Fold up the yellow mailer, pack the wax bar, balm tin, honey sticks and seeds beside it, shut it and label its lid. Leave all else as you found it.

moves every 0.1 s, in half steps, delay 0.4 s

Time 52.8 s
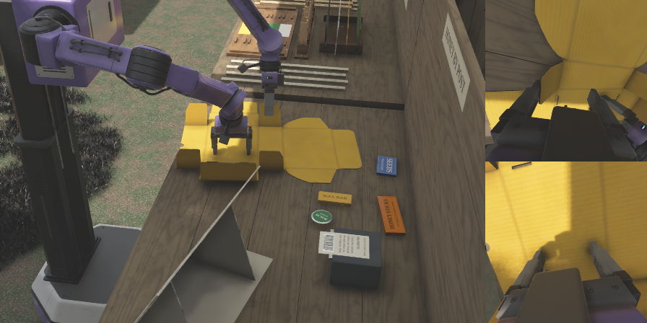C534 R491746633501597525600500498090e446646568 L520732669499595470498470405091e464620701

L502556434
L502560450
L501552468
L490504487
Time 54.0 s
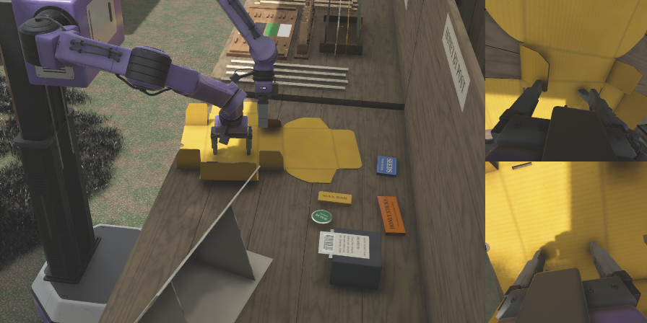C534 R491746633501597525600500498090e446646567 L511729653500596473498473404091e459613691

L448542624519500501500
L472554629
L488560628
L500560622
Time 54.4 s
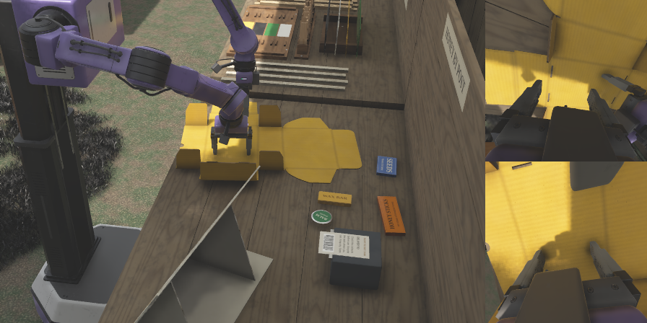C534 R491746633501597525600500498090e446646567 L497729669500599487498487401091e454605690

L504556610
L505548588
L504538568
L505524541
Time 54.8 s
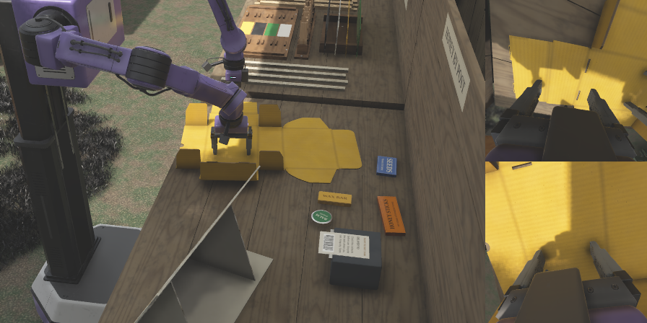C534 R491746633501597525600500498090e446646567 L492737688500600493498493400091e458607700

hold
hold
hold
hold
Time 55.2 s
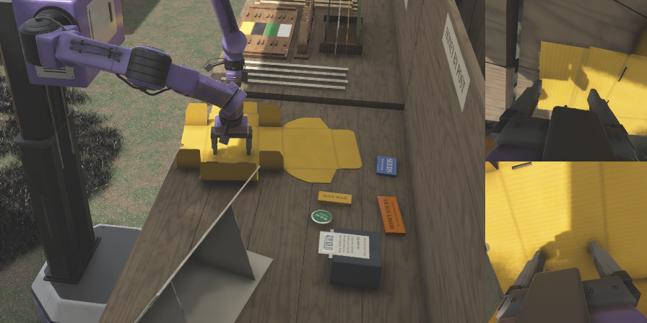C534 R491746633501597524600500498090e445646567 L492744702500600493498493400091e462612709

R500528507 L505508504
R498528509 L508514506500502500500
R500528510503502500500 L508518503
L507520500
L506514492
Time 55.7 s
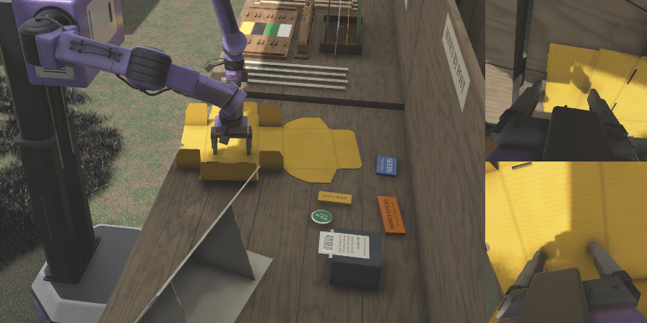C534 R491746633501597525600500498090e446646567 L492745704500600493498493400091e463612709

L507510488
L505506486
L504504488
L504504491499500502500
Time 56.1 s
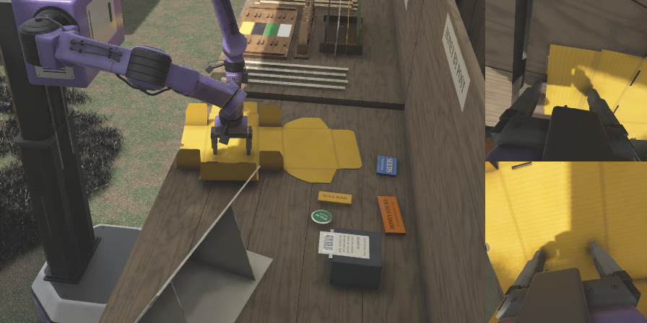C534 R491746633501597524600500498090e446646568 L492747704500600493497493400091e463614709

L505500496
L505490496494500501500
L505476496492500501500e493476520
Re497522500 L504456491486500502500e486462532
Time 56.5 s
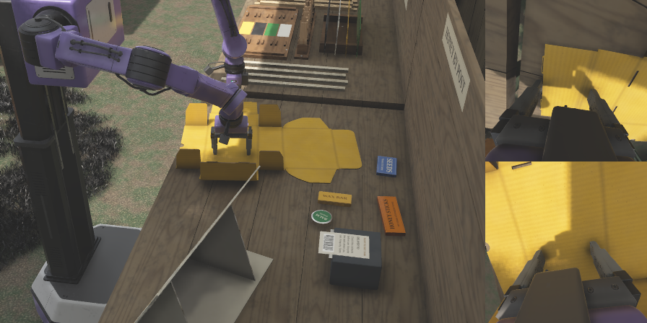C534 R491746633501597524600500498090e446646568 L492747702500600494497494400091e463614708

L505442484483500503500
L505436474479500502500
L503436465479502502500
L503448462482502501500
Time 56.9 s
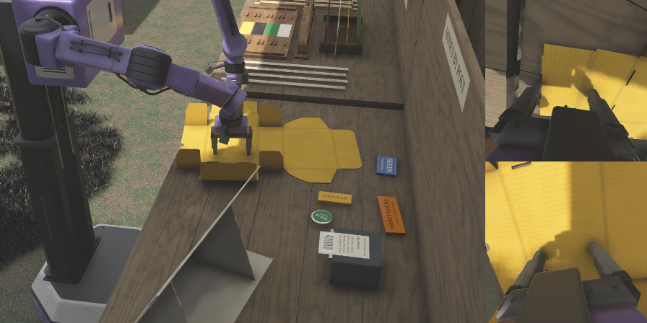C534 R491746633501597524600500498090e446646568 L492745702500600492497492400092e462611710

L504462468486502502500
L505480496489500502500
L504500528492500501500
L507534548493500500500
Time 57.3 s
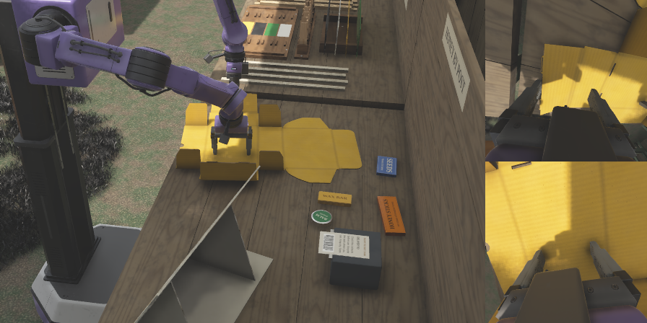C534 R491746633501597524600500498090e445646567 L492735699499598483497483402092e459604715

L508564550
L505576536
L506570519
L505548506
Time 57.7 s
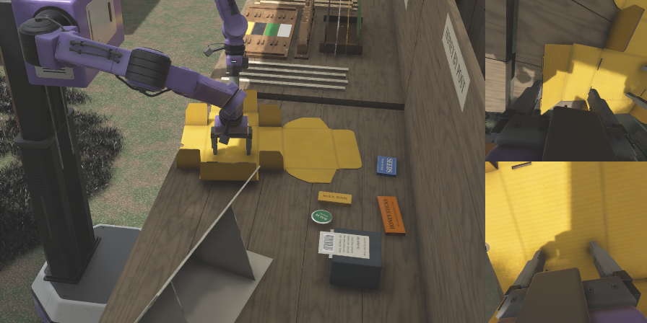C534 R491746633501597524600500498090e445647567 L492731699499597478497478403091e458603721

L503528502
hold
hold
hold
